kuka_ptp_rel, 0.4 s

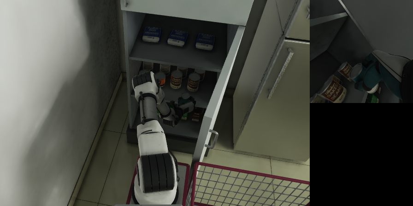R joints 71 86 -23 90 36 -58 96, 210 -837 636, 22 -92 -31, -97 -24 0, 47, tips 14 15 124, 21 76 125, 4 77 125, -13 77 122. Camera 223 334 1880, 10 -66 -75, -98 -18 3

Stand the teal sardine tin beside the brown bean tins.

PTP_REL {A1 1.90, A2 3.37, A3 -0.16, A4 -12.29, A5 3.10, A6 7.22, A7 -6.28}
GRIP(31.5)
SET_thumb({thumb_x 1.6, thumb_y 0.0, thumb_z -0.1})
